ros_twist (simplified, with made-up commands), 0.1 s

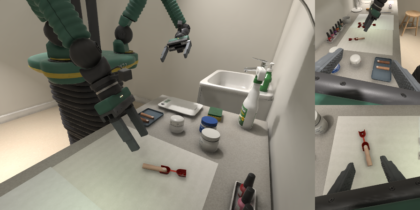R 522 -325 105, 52 11 -85, 22 -98 0, 60. L 432 113 280, 16 -86 -48, -97 -3 -26, 110. Camera 730 -629 379, -41 81 -41, 88 47 4

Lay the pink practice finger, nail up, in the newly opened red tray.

right_twist: {linear: {x: 0.000, y: 0.000, z: 0.000}, angular: {x: 0.00, y: 0.00, z: 0.00}}
right_gripper: {position: 0.060}
left_twist: {linear: {x: 0.000, y: 0.000, z: 0.000}, angular: {x: 0.00, y: 0.00, z: 0.00}}
left_gripper: {position: 0.110}
